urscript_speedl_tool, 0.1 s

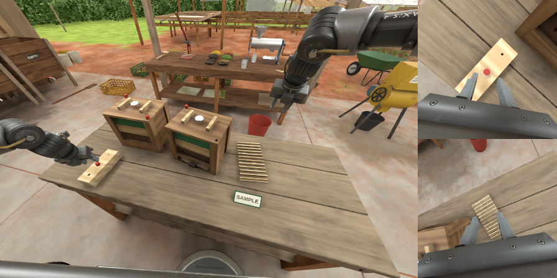R 290 319 501, 8 94 33, 91 6 -41, 40. L -569 547 400, -9 93 36, 96 -1 27, 42. Base. Head 3 45. Camera 1479, 0 71 71, 100 0 0

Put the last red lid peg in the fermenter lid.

speedl(in_tool([0.000, 0.000, 0.000, 0.00, 0.00, 0.00]), a=5) # right
rq_move(163) # right
speedl(in_tool([-0.006, -0.001, 0.064, 0.05, -0.03, 0.02]), a=5) # left
rq_move(157) # left
set_base([0.000, 0.000, 0.00])
set_head([0.00, 0.00])
